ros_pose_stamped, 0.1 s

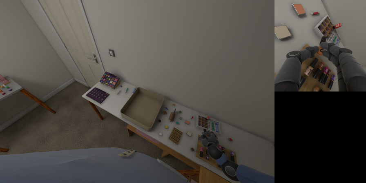R 547 -485 89, 68 -24 -69, 37 -69 62, 7, tips 0 -16 176, 15 9 175, -15 18 178. Base. Camera 127 16 968, 61 22 -76, 33 -95 -1
pose: {position: {x: 0.5466, y: -0.4847, z: 0.0892}, orientation: {x: 0.867, y: 0.303, z: 0.307, w: 0.248}}
gripper: {position: 0.0070}
thumb: {thumb_x: 0.0000, thumb_y: -0.0159, thumb_z: 0.1759}
index: {index_x: 0.0152, index_y: 0.0094, index_z: 0.1753}
middle: {middle_x: -0.0152, middle_y: 0.0180, middle_z: 0.1782}
base: {forward: 0.0000, left: 0.0000, turn_left: 0.000}

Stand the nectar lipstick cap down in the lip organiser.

pose: {position: {x: 0.5781, y: -0.4864, z: 0.1012}, orientation: {x: 0.819, y: 0.432, z: 0.229, w: 0.300}}
gripper: {position: 0.0000}
thumb: {thumb_x: 0.0000, thumb_y: -0.0019, thumb_z: 0.1699}
index: {index_x: 0.0152, index_y: 0.0044, index_z: 0.1733}
middle: {middle_x: -0.0152, middle_y: 0.0010, middle_z: 0.1712}
